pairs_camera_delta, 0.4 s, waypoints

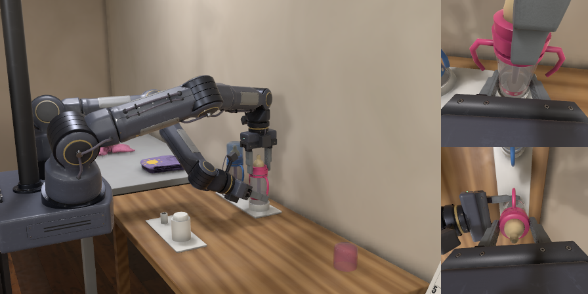R 122 68 1664, 2 97 23, 86 -14 49, 57. L 125 157 1685, 81 32 49, 46 18 -87, 54. Base. Camera 595, -2 -97 -23

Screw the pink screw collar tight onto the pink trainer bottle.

R: position x=-1 y=+0 z=+0 rotation rx=+0.8 ry=+44.9 rz=+11.0 grip=-5 | L: position x=+0 y=+0 z=+0 rotation rx=+0.3 ry=+0.0 rz=-0.2 grip=-6 | base forward=+0 left=+0 turn_left=+0.0
